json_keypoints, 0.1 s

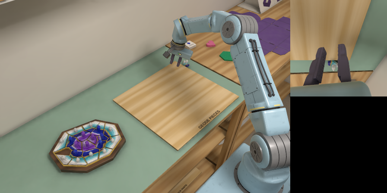R 667 -225 95, 13 11 -99, 92 36 16, 24. Base. Camera -28 636 884, 53 -51 -68, -70 -72 0
{"arm": {"points": [651.8, -237.9, 212.8, 646.6, -232.6, 91.1, 687.0, -216.6, 98.0]}, "base": [0.0, 0.0, 0.000]}

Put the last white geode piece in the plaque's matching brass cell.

{"arm": {"points": [658.8, -301.0, 204.6, 655.0, -295.3, 82.8, 694.9, -278.3, 90.2]}}
